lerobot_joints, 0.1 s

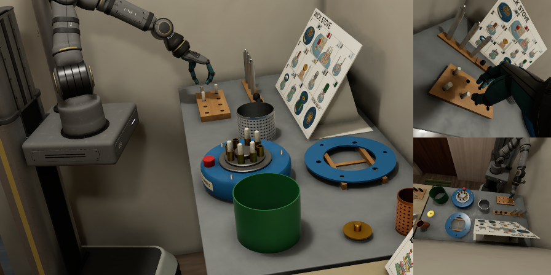R joints -116 30 -81 125 12 21 35, 397 236 93, 0 0 -100, 100 0 0, 23, tips 13 22 104, 20 57 105, 5 57 105. Torso joints 487. Base. Camera 693 -1377 734, -16 87 -46, 99 13 -10
{"j1.pos": -116.0, "j2.pos": 29.7, "j3.pos": -80.6, "j4.pos": 124.9, "j5.pos": 11.8, "j6.pos": 21.1, "j7.pos": 34.8, "grip.pos": 28, "thumb_x.pos": 12.7, "thumb_y.pos": 22.0, "thumb_z.pos": 104.2, "index_x.pos": 20.2, "index_y.pos": 57.2, "index_z.pos": 105.4, "middle_x.pos": 5.5, "middle_y.pos": 57.4, "middle_z.pos": 105.5, "t1.pos": 487.2, "forward.pos": 0.0, "left.pos": 0.0, "turn_left.pos": 0.0}

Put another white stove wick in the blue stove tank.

{"j1.pos": -114.7, "j2.pos": 30.0, "j3.pos": -79.2, "j4.pos": 125.1, "j5.pos": 12.2, "j6.pos": 20.2, "j7.pos": 34.8, "grip.pos": 28, "thumb_x.pos": 12.8, "thumb_y.pos": 21.8, "thumb_z.pos": 104.2, "index_x.pos": 20.2, "index_y.pos": 57.2, "index_z.pos": 105.4, "middle_x.pos": 5.4, "middle_y.pos": 57.5, "middle_z.pos": 105.5, "t1.pos": 487.1, "forward.pos": 0.0, "left.pos": 0.2, "turn_left.pos": 0.0}
